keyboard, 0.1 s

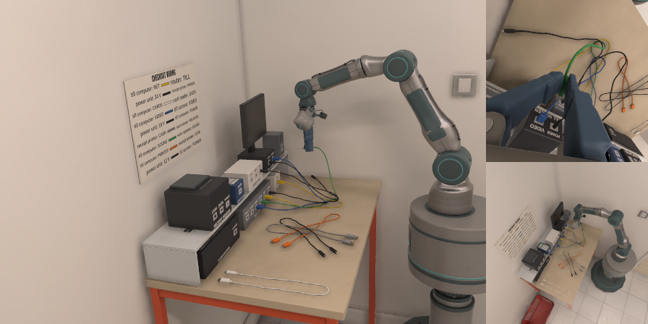R 234 566 1843, 1 100 -7, 0 -7 -100, 8. Base. Camera 1594, -2 31 95, 100 8 0

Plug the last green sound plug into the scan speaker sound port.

> a8 f4 w26 e5 x2
